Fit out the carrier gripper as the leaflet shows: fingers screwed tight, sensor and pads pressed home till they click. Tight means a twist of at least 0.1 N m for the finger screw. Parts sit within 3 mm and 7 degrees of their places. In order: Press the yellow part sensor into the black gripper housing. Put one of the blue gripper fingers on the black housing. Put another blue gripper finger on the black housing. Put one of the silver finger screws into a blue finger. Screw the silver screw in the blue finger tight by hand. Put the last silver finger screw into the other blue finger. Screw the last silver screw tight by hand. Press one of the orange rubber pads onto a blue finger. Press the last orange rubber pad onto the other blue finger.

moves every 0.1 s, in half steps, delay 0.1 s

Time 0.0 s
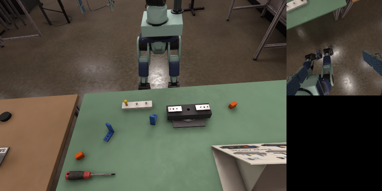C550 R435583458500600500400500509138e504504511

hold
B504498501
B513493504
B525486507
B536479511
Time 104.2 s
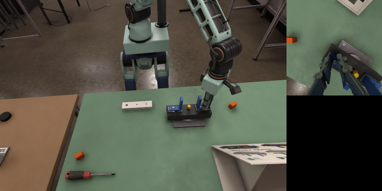C550 R554650354499600500451500413018e517531417

R501504507500394500482
R500504504500434500500
hold
R499504502500498500500
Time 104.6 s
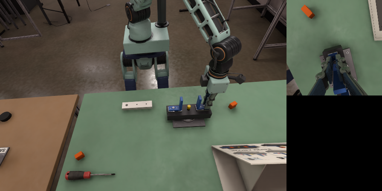C550 R554651355500600500500500400010e514531415

R500504500500500500500
hold
R498504499500510500500
R499504497500550500500
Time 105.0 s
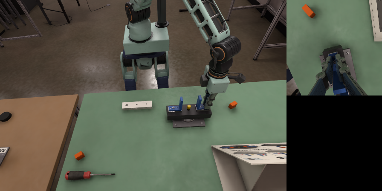C550 R554651355500600500500500400009e514531415

R498504495500594500500
R496504494500614500500
R496504494500612500500
R499504497500572500500
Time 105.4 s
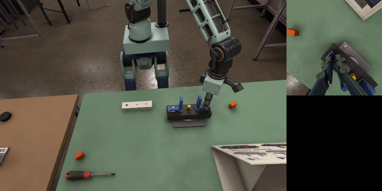C550 R553651354500600500439500421010e517531417

R501504498
hold
R501504498500504500500
R501504498500504500514
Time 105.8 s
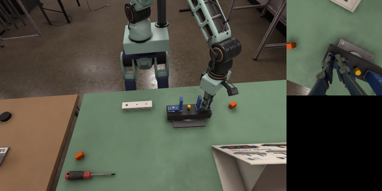C550 R553651354500600500424500435009e520532418

R501504498500504500509
hold
hold
hold
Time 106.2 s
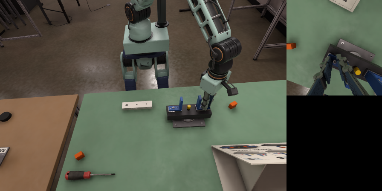C550 R553650354499600500424500435018e520532418

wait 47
R509472500
R523444503500504500538
R557458516498510499500
R589498532500516500500
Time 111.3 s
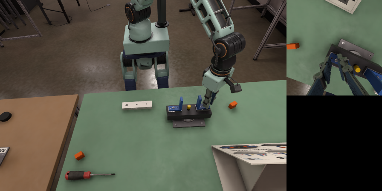C550 R556645354500600500423500436021e519530420

R606530538500518500500
R606542538500518500500
R602548538501518498500e567548509
R595550535501518498500
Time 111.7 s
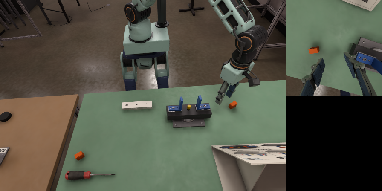C550 R577648361499600500416499446056e531536423

R574546526498516499500
R547538517498516499500
R522522509
hold
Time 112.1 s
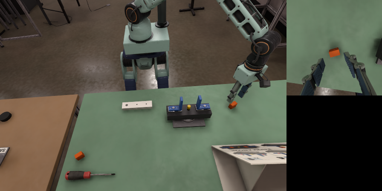C550 R593659367499600500409499459056e543546424

hold
R500500500
R499504497
R494518490500496500500
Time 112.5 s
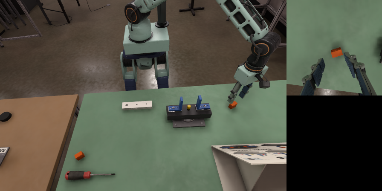C550 R594659367499600500409499459056e543546424

R488532483500492500500
R491540487
R496540494
R500526500
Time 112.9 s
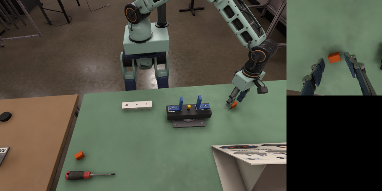C550 R592665365499600500410499455056e543549422

hold
hold
R500500500500500500460
R500500500500500500460
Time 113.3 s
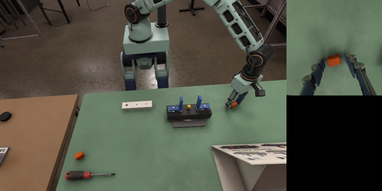C550 R592668365500600500410500455056e544551421

R500500500500500500460
R500500500500500500460
R500500500500500500464
hold
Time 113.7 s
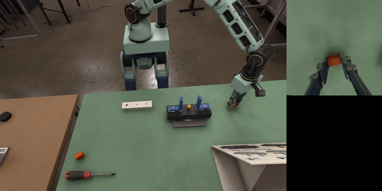C550 R592668365500600500410500455032e544551421

hold
hold
R484468496500480500500
R465434494500460500500
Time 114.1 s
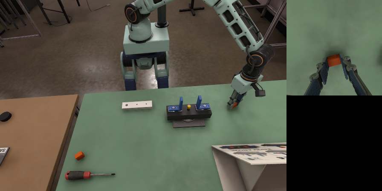C550 R591666365499600500413499450031e542549421

R439412487501450498500
R421414483502448501500
R412414480502446501500
R407416480501444503500
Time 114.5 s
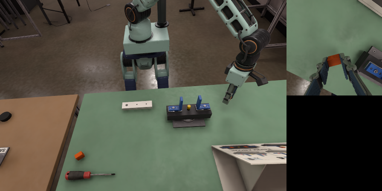C550 R576647361501600500439500421031e528534422

R405416479499444502500
R407420480501446503500
R407422480501446503500
R411428482502446501500
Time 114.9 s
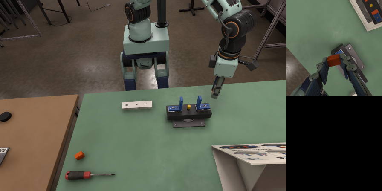C550 R555629357500600499477499403031e511523425

R431464485502458501500
R460502491501472503500
R485512495501486503500
R495504497
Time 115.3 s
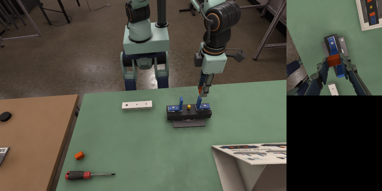C550 R545626355500600500499500400031e505520425

hold
hold
R502516501
R503530504
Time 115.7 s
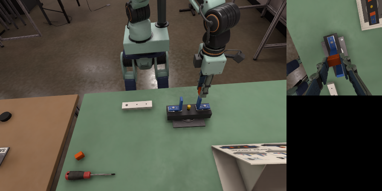C550 R544626355500600500499500400031e505520425

R502526501
R500514500
R500510500
R500512500
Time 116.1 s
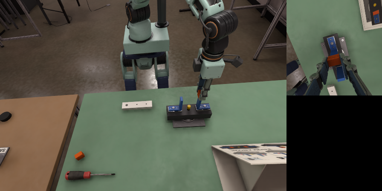C550 R545631355500600500499500400031e506522423

R500508500
hold
hold
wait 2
R500516500
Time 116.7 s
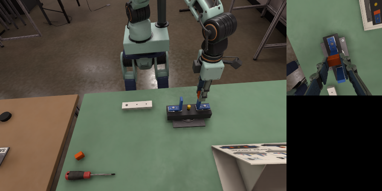C550 R545632355500600500499500400031e506522423

R500532500
R500534500
R500526500
R500516500
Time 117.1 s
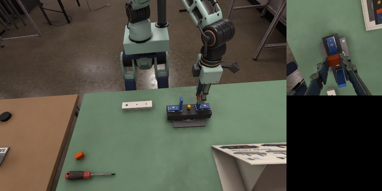C550 R545637355500600500499500400031e507523421

hold
hold
R500506500
R500498500
hold
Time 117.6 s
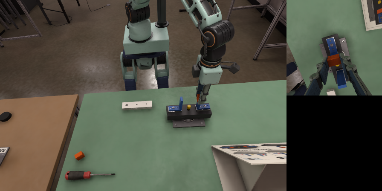C550 R545637355500600500499500400031e507524421

hold
hold
hold
R500498500498498499517
hold
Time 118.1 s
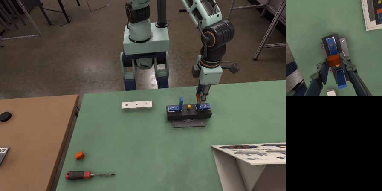C550 R545637355500600500500500400031e507523421

R500498500500500500500
hold
hold
hold
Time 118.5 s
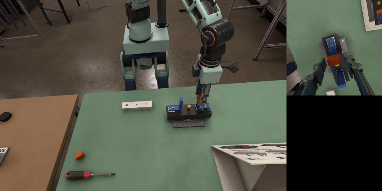C550 R545637355500600500500500400048e507523421

R496480500500506500500
R492446498500516500500
R465436489500530500494
R423456474500546500500e481484515
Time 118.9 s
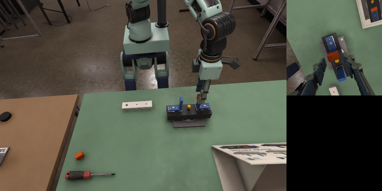C550 R543629354500600499492499400048e506521423

R393488464503556499500
R383512461503558499500
R383526461500558500500
R382530463499560502500
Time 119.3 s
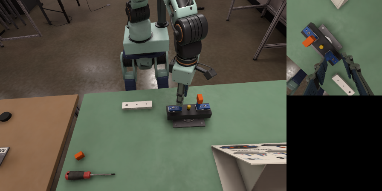C550 R520628347500600500452500412042e500520424

R382530463499560502500
R383528461500558500500
R383528461500558500500
R383528461497558501500
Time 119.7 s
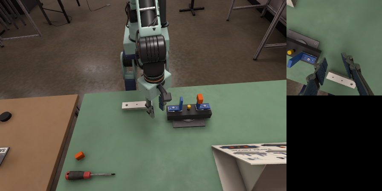C550 R495634339501600500418501442042e494523418

R385528462497558501500
R387528463497558501500
R384530463497558501500
R382530463496558500500
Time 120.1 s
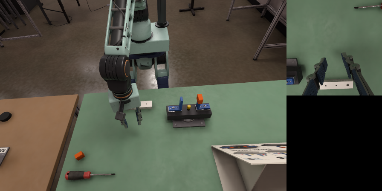C550 R466641330500600499401500489042e485532407

R382528463496558500500
R385528462493558501500
R383530461492558503500
R385530462491558504500e464558466
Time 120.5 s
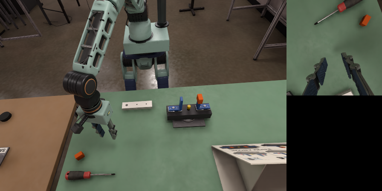C550 R440648322499600496406500533042e475543398

R385530462490558506500e467562468
R385530462487556507500
R399532464486556511500
R426534474486556513500
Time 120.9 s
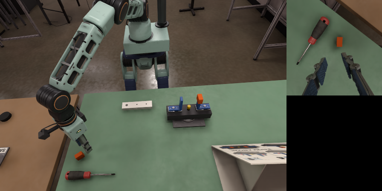C550 R416655314491599491429500570042e466558392

R457526483489542512500
R484512492494520508500
hold
hold
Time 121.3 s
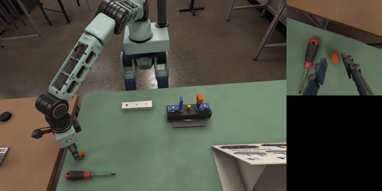C550 R410658312483598489444500583042e467562390

hold
R500500500
R500512500
R500534500
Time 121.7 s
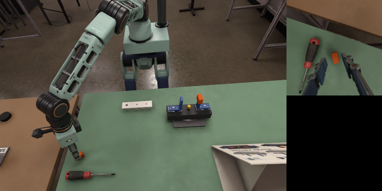C550 R410658312483598488444500583042e468561390

R500548500
R497548501
R497534501
hold
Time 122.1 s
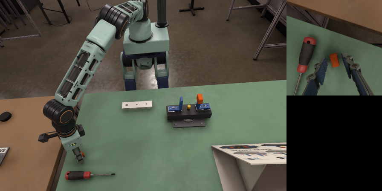C550 R410668312483598489444500583042e467567388

R500502500
R502498501500500500460
R500500500500500500460
R500500500500500500460
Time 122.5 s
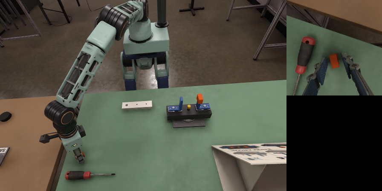C550 R410669312483598489444500583038e467567388

hold
hold
hold
hold
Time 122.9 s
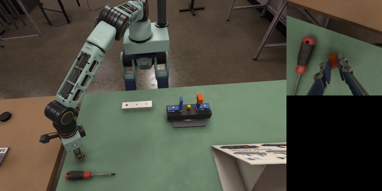C550 R410669312483598489444500583017e467567388

hold
R521474508502492496500
R545448518505482494500
R573440528505478494500
R594450536508478493500
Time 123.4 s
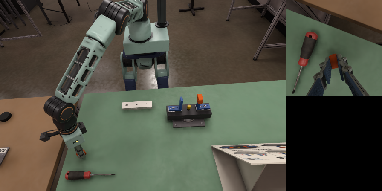C550 R416661315487598489437500577017e471556392

R605456540508476493500
R611458543508476493500
R610460545507474495500
R609460542506474496500
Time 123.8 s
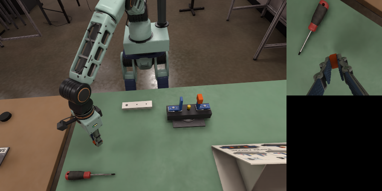C550 R439652323493599491424500565017e482540400

R609460542505474498500
R611460543505474498500e552450547
R609460542503476499500
R607460541503476499500
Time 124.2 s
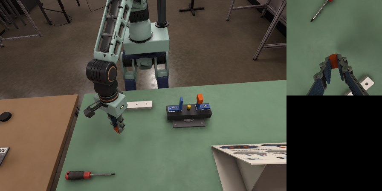C550 R460644331495600492414500550017e490530409

R609460542502474501500
R609460542500474500500
R607460541497474501500
R605460540496476500500
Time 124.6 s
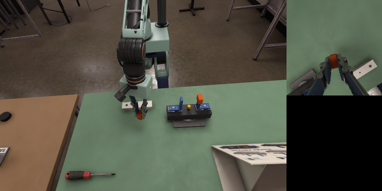C550 R487634341497599490405500530017e500518425

R607462541496476500500
R609462542495476502500
R607464541493476501500
R602470538491478500500
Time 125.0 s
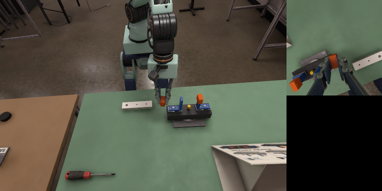C550 R511625350498599485401499512017e503512438

R573496528494482499500
R544520515496488500500
R518522505498494499500
hold
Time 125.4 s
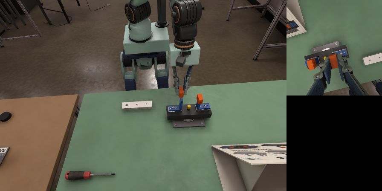C550 R524625355499598480400499501017e505511442

hold
hold
R502516501
R502528501
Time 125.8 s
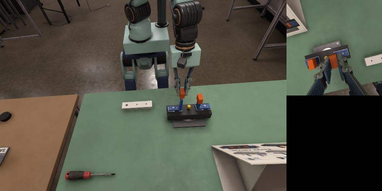C550 R525626355500598480400500500017e505511442

R502524501
R500514500
R500510500
R500510500
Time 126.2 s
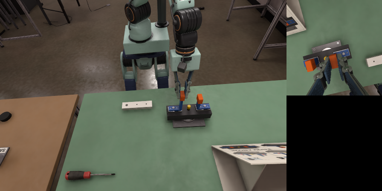C550 R525631356500598480400500500017e506513440

R500508500
hold
hold
hold
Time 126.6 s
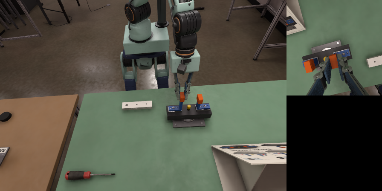C550 R525632356500598480400500500017e507513439

R500516500
R500532500
R500534500
R500524500
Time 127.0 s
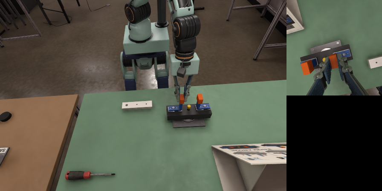C550 R525638356500598480400500500017e508514437

R500512500
hold
R500512500500498500500
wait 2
R500504500
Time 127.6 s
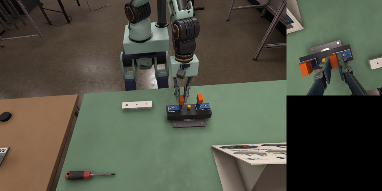C550 R525638356500598479400500500017e508515436

R500498500
hold
hold
R500498500500500500517
hold
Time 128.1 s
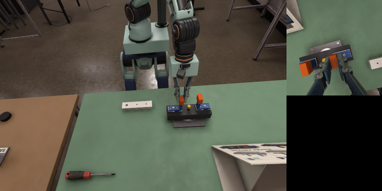C550 R525638356500598480400500500017e508515437

hold
R500498500
R500492500
R498460504
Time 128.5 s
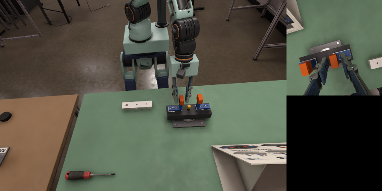C550 R525637356500598480400500500034e508514437

R496424512500498500540
R486400536500500500540
R478400556500500500540
R477418562500500500540
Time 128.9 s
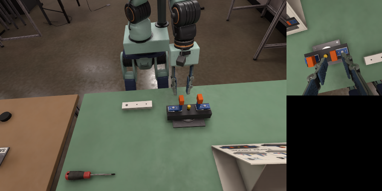C550 R524623359500598479400500500045e502509446

R481444551502500501540
R490472529502500501540
R497494510502500501540
R499502502502500501538
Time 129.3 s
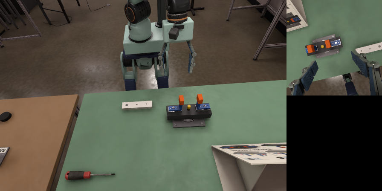C550 R520610369501598478400501499101e492505459

R500502500
hold
hold
hold
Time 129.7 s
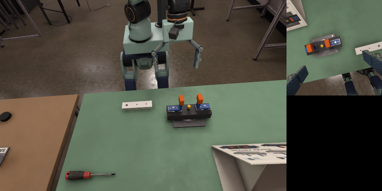C550 R520610370500598479400500499138e492505459

hold
hold
hold
hold
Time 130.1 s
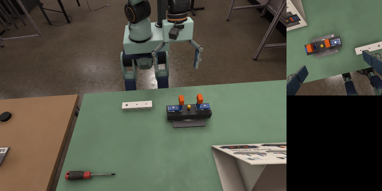C550 R520610370500598479400500499138e492505459

hold
hold
